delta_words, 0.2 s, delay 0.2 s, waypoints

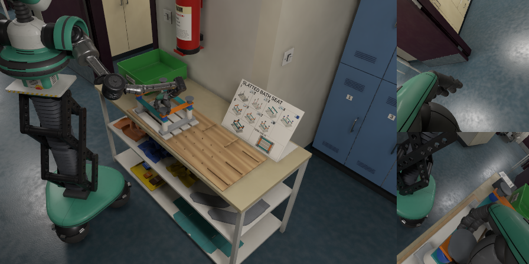R -174 1046 1406, 0 100 0, -86 0 51, 47, tips 15 16 124, 24 77 125, 6 77 126, -10 41 66, -21 39 59. L -1096 889 1807, 0 100 -1, -14 0 -99, 96, tips 15 12 123, 21 -106 124, 4 -106 125, -13 -107 122, -28 -104 102. Base. Camera 1220, 1 65 76, 100 -2 0

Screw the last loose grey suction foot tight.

R right 0 ccw 2 close 1t500499500i500499500m500499499r500500499l500500499 L right 0 tipaway 0 B500500500
